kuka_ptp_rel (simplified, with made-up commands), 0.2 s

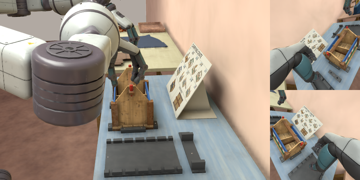R joints 105 53 -80 134 48 -82 71, 609 -102 257, -1 0 -100, 98 17 -1, 54, tips 21 21 154, 30 95 155, 6 95 154. L joints 93 68 -62 107 85 -59 -6, 724 328 258, 0 1 -100, -76 65 0, 53, tips 21 -22 153, 30 -95 154, 5 -95 155. Torso joints 408. Base. Camera 353 -1053 623, 27 88 -38, 95 -30 -3

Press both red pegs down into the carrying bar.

R: GRIP(69.5)
R: SET_thumb({thumb_x 0.0, thumb_y -2.6, thumb_z 0.0})
R: SET_index({index_x 0.0, index_y 4.3, index_z 0.0})
R: SET_middle({middle_x 0.0, middle_y 3.6, middle_z 0.0})
L: GRIP(70.1)
L: SET_thumb({thumb_x -0.1, thumb_y 4.3, thumb_z 0.0})
L: SET_index({index_x 0.0, index_y -4.3, index_z 0.0})
L: SET_middle({middle_x 0.0, middle_y -4.1, middle_z 0.0})
